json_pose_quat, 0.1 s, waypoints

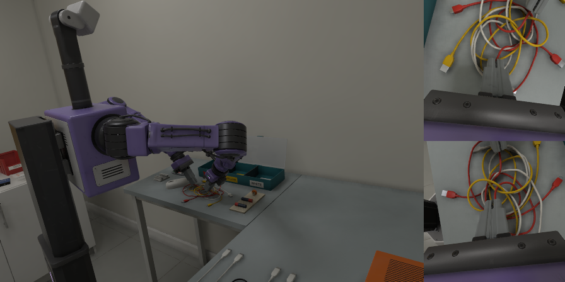R 465 -60 45, -6 64 -76, 100 10 0, 2. L 475 60 39, 16 -51 -85, -95 -30 0, 1. Base. Camera -226 -1012 573, 59 76 -26, 76 -64 -12
{"right": {"position": [0.465, -0.060, 0.045], "rotation": [0.255, -0.631, -0.695, -0.230], "gripper": 0.002}, "left": {"position": [0.475, 0.060, 0.039], "rotation": [0.164, 0.775, -0.568, 0.224], "gripper": 0.001}, "base": [0.000, 0.000, 0.000]}

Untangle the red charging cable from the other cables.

{"right": {"position": [0.466, -0.061, 0.045], "rotation": [0.255, -0.635, -0.692, -0.229], "gripper": 0.000}, "left": {"position": [0.471, 0.070, 0.041], "rotation": [0.164, 0.775, -0.568, 0.223], "gripper": 0.000}}
